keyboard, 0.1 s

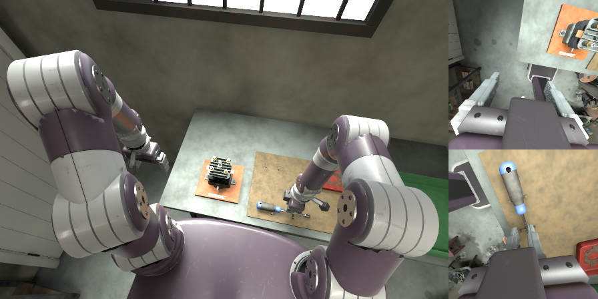R 263 830 268, -1 100 0, 31 1 95, 20. L -251 636 348, 0 100 -1, 98 0 -20, 94. Base. Camera 1720, 0 84 55, 100 0 0

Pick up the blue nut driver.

R> f1 q1
